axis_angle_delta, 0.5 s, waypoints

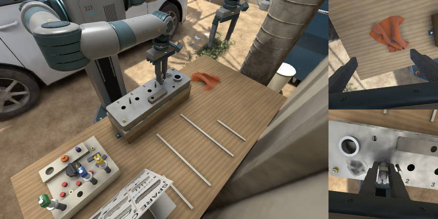R 487 52 971, 0 0 -100, 0 -100 0, 24. L 544 448 1039, 0 0 -100, -18 -98 0, 128. Base. Camera 918 -356 1482, -43 43 -79, 70 72 1

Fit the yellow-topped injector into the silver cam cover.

right position: 0.0 0.0 2.3; rotation: -1.00 0.06 0.05 0.1; gripper: 3.2
left position: 0.0 0.0 0.0
base: 0.0 0.0 0.0
